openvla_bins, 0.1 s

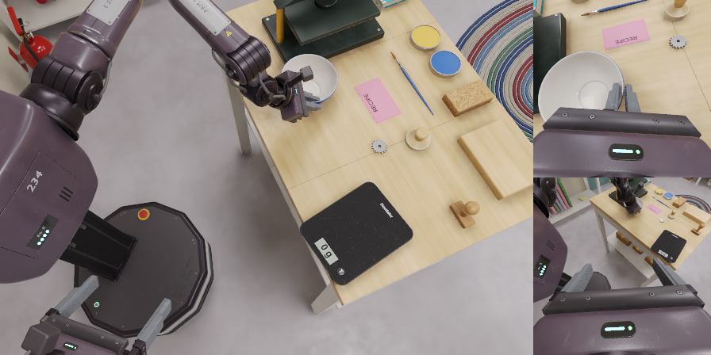R -201 172 573, 30 -45 84, 95 22 -22, 110. L 123 -189 1018, 67 3 74, 18 96 -20, 10. Camera 935, -4 -37 -93

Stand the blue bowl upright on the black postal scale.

128 128 128 128 128 128 255 127 127 128 128 128 128 0
